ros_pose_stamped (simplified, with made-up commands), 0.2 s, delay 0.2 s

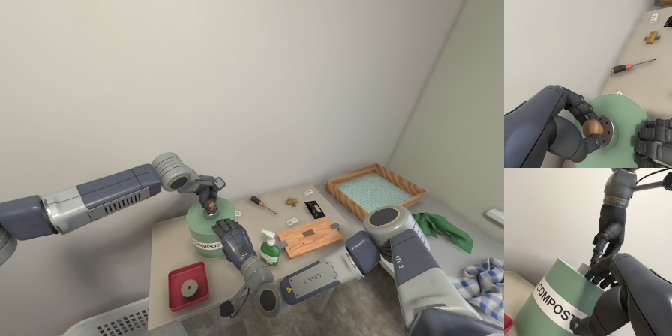R 511 33 116, 71 38 -59, 52 28 81, 62, tips 15 8 125, 21 85 125, 4 85 125, -12 86 122, -27 88 109. L 600 65 189, 0 0 -100, -93 36 0, 21, tips 18 -29 124, 24 -65 125, 5 -64 125, -10 -43 56, -22 -41 51. Base. Camera 119 -11 663, 81 -11 -58, -14 -99 0
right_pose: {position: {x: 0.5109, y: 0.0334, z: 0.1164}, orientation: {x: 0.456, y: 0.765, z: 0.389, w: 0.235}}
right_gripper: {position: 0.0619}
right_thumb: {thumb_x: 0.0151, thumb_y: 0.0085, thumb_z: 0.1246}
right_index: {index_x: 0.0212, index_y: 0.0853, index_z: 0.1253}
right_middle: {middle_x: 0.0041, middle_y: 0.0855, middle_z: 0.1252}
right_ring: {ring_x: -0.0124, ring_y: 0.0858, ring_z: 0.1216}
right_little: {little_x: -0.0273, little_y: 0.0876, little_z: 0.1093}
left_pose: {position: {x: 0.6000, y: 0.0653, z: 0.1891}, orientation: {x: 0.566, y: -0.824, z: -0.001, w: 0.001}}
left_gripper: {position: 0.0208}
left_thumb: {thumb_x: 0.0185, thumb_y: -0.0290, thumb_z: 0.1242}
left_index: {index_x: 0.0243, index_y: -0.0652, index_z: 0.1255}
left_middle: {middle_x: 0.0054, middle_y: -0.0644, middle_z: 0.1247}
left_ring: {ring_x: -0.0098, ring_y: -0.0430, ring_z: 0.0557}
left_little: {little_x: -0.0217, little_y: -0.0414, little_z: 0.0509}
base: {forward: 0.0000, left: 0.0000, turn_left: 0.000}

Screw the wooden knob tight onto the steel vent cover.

right_pose: {position: {x: 0.5110, y: 0.0317, z: 0.1063}, orientation: {x: 0.462, y: 0.770, z: 0.378, w: 0.226}}
right_gripper: {position: 0.0475}
right_thumb: {thumb_x: 0.0153, thumb_y: 0.0084, thumb_z: 0.1246}
right_index: {index_x: 0.0202, index_y: 0.0763, index_z: 0.1253}
right_middle: {middle_x: 0.0043, middle_y: 0.0686, middle_z: 0.1225}
right_little: {little_x: -0.0272, little_y: 0.0874, little_z: 0.1093}
left_pose: {position: {x: 0.6009, y: 0.0655, z: 0.1894}, orientation: {x: 0.545, y: -0.838, z: -0.001, w: 0.002}}
left_gripper: {position: 0.0059}
left_thumb: {thumb_x: 0.0075, thumb_y: -0.0610, thumb_z: 0.1102}
left_index: {index_x: 0.0218, index_y: -0.0489, index_z: 0.1201}
left_middle: {middle_x: 0.0057, middle_y: -0.0510, middle_z: 0.1188}
left_ring: {ring_x: -0.0100, ring_y: -0.0428, ring_z: 0.0557}
left_little: {little_x: -0.0210, little_y: -0.0406, little_z: 0.0519}
